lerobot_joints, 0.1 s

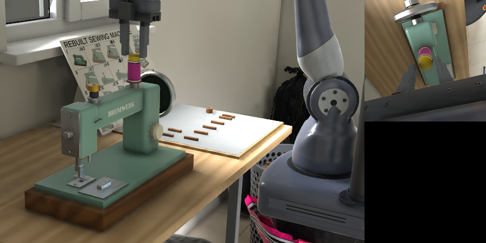R joints -21 24 69 0 87 111, 485 163 308, 0 1 -100, -100 1 0, 37. Torso joints 513. Base. Camera -222 1313 558, 43 -85 -29, -89 -46 4
{"j1.pos": -20.7, "j2.pos": 23.9, "j3.pos": 68.9, "j4.pos": 0.4, "j5.pos": 87.2, "j6.pos": 111.0, "grip.pos": 34, "t1.pos": 513.1, "forward.pos": 0.0, "left.pos": 0.0, "turn_left.pos": 0.0}

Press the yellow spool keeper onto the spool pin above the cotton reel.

{"j1.pos": -20.7, "j2.pos": 23.2, "j3.pos": 66.5, "j4.pos": 0.4, "j5.pos": 90.2, "j6.pos": 111.1, "grip.pos": 34, "t1.pos": 513.1, "forward.pos": 0.0, "left.pos": 0.0, "turn_left.pos": 0.0}
